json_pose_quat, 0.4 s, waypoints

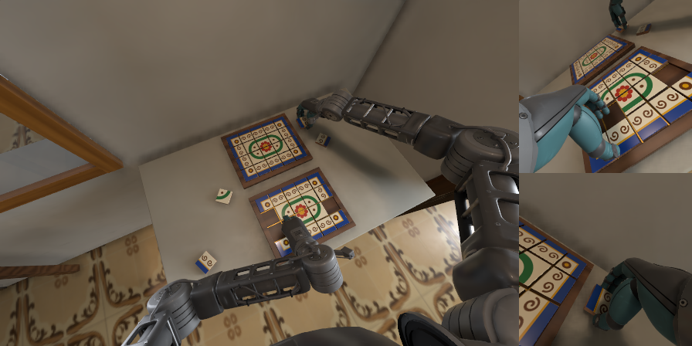R 656 -372 41, 1 0 -100, 100 6 1, 46, tips 15 15 124, 24 77 125, 7 77 125, -10 40 59. L 243 -152 54, -9 -1 -100, -99 -6 9, 59, tips 15 -10 124, 24 -84 126, 6 -83 125, -10 -40 66. Base. Head -19 67. Camera 215 -19 733, 37 -13 -92, -33 -95 0
{"right": {"position": [0.656, -0.372, 0.041], "rotation": [0.004, 0.685, 0.728, 0.005], "gripper": 0.046, "thumb": [0.015, 0.015, 0.124], "index": [0.024, 0.077, 0.125], "middle": [0.007, 0.077, 0.125], "ring": [-0.010, 0.040, 0.059]}, "left": {"position": [0.243, -0.152, 0.054], "rotation": [0.035, 0.727, -0.685, -0.026], "gripper": 0.059, "thumb": [0.015, -0.010, 0.124], "index": [0.024, -0.084, 0.126], "middle": [0.006, -0.083, 0.125], "ring": [-0.010, -0.040, 0.066]}, "base": [0.000, 0.000, 0.000], "head": [-0.333, 1.169]}

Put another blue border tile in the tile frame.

{"right": {"position": [0.599, -0.325, 0.060], "rotation": [0.009, 0.680, 0.733, 0.020], "gripper": 0.032, "thumb": [0.016, 0.023, 0.123], "index": [0.024, 0.073, 0.125], "middle": [0.006, 0.073, 0.125], "ring": [-0.010, 0.041, 0.058]}, "left": {"position": [0.291, -0.111, 0.062], "rotation": [0.026, 0.675, -0.737, -0.022], "middle": [0.006, -0.084, 0.125]}}
